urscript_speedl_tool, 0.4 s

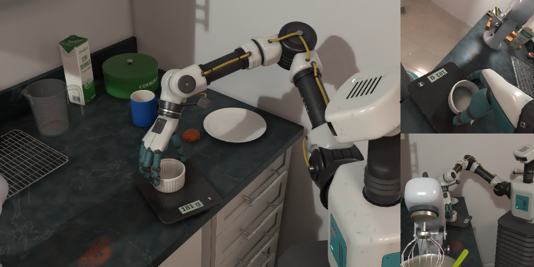R -75 750 921, 18 98 -6, -63 7 -77, 96, tips 15 -9 124, 22 102 125, 4 104 125, -13 102 122, -28 102 104. Camera 817, 0 57 82, 100 -1 0

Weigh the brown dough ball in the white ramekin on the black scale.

speedl(in_tool([0.127, -0.044, -0.084, 0.51, 0.03, -0.07]), a=5)
rq_move(0)
set_thumb([0.000, 0.000, 0.000])
set_index([0.000, 0.003, 0.000])
set_middle([0.000, 0.000, 0.000])
set_ring([0.000, 0.000, 0.000])
set_little([0.001, -0.005, 0.005])
